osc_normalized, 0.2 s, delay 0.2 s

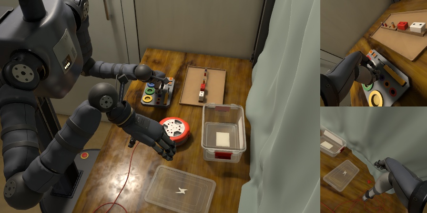R 490 -312 383, 0 0 -100, 100 0 0, 96, tips 15 -12 123, 21 106 124, 4 106 125, -13 107 122, -28 104 102. L 387 292 38, 2 6 -100, -29 -95 -6, 10, tips 15 -29 125, 15 -65 126, 7 -43 71, -10 -40 62, -22 -39 57. Base. Camera 646 -854 1123, -16 68 -72, 98 19 -4

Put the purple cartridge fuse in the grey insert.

[0.000, 0.000, 0.000, 0.000, 0.000, 0.000, -1.00, 0.000, 0.000, 0.000, 0.000, 0.000, 0.000, 0.000, 0.000, 0.000, 0.000, 0.000, 0.000, 0.000, 0.000, 0.000, 0.127, 0.119, 0.104, 0.001, -0.002, -0.119, 0.77, 0.000, 0.000, 0.000, 0.000, 0.000, 0.000, 0.000, 0.000, 0.000, 0.000, 0.000, 0.008, 0.000, 0.000, 0.000, 0.000, 0.000, 0.000]
